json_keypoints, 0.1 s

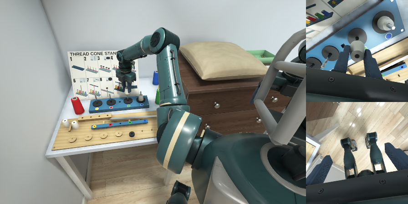R 352 -21 1063, 0 0 -100, 0 -100 0, 110. L 342 639 878, 0 1 -100, -9 -100 -1, 29. Base. Camera -216 168 1417, 66 35 -66, 50 -87 4
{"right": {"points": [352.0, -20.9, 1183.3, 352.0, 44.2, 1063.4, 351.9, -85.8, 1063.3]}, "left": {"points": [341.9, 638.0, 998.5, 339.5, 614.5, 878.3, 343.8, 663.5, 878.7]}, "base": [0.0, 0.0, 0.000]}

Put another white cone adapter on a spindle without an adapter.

{"right": {"points": [351.9, -21.0, 1183.4, 351.9, 44.1, 1063.4, 351.8, -85.9, 1063.3]}, "left": {"points": [341.2, 637.7, 976.0, 339.2, 619.1, 855.9, 342.7, 658.4, 856.2]}, "base": [-0.1, 0.0, 0.000]}
